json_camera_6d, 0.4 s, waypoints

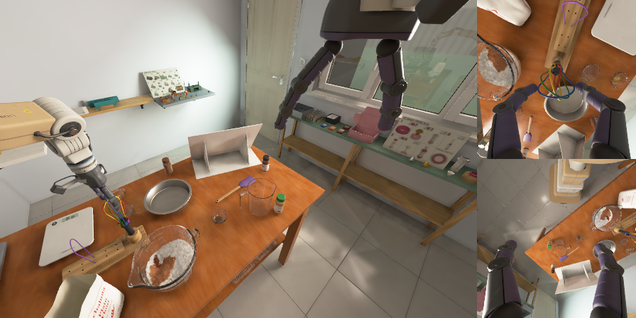R 134 -54 248, 0 79 61, -100 -2 2, 126, tips 0 -74 146, 0 74 147. L -429 141 583, 1 80 60, -86 -30 42, 64, tips 0 40 146, 0 -40 147. Base. Head 1 38. Camera 724, 0 -79 -62
{"right": {"position": [0.134, -0.054, 0.248], "rotation": [-0.026, 0.615, -0.788, -1.000, -0.016, 0.020], "gripper": 0.126, "thumb": [0.000, -0.074, 0.146], "index": [0.000, 0.074, 0.147]}, "left": {"position": [-0.429, 0.141, 0.583], "rotation": [-0.518, 0.519, -0.680, -0.855, -0.304, 0.420], "gripper": 0.064, "thumb": [0.000, 0.040, 0.146], "index": [0.000, -0.040, 0.147]}, "base": [0.000, 0.000, 0.000], "head": [0.025, 0.661]}

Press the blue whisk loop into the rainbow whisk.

{"right": {"position": [0.135, -0.054, 0.249], "rotation": [-0.026, 0.616, -0.788, -1.000, -0.018, 0.019], "gripper": 0.126, "thumb": [0.000, -0.074, 0.146], "index": [0.000, 0.074, 0.147]}, "left": {"position": [-0.429, 0.141, 0.583], "rotation": [-0.518, 0.520, -0.679, -0.855, -0.304, 0.420], "gripper": 0.077, "thumb": [0.000, 0.048, 0.146], "index": [0.000, -0.047, 0.147]}, "base": [0.000, 0.000, 0.000], "head": [0.025, 0.661]}
